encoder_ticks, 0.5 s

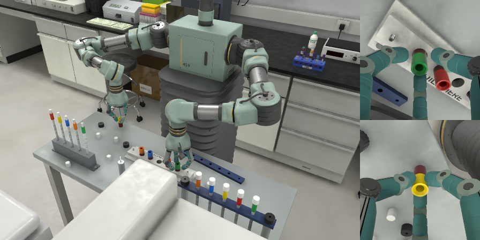R joints 70 61 -84 136 -140 108 101, 336 -260 44, 0 0 -100, -50 87 0, 14, tips 0 -14 146, 12 8 146, -14 8 146. L joints 87 32 -99 108 -127 97 26, 468 131 53, 2 1 -100, 94 -35 1, 32, tips 0 24 147, 21 -12 147, -21 -12 147. Torso joints 338. Base. Camera 1181 557 831, -71 -42 -57, -51 86 1
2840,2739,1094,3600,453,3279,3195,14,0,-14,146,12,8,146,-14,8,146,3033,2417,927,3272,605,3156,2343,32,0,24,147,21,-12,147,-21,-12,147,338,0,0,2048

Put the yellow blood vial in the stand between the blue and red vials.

2902,2638,1116,3578,483,3356,3228,0,0,-4,142,0,0,139,-2,2,139,3111,2469,965,3271,660,3229,2377,32,0,24,147,21,-12,147,-20,-12,147,338,0,0,2048
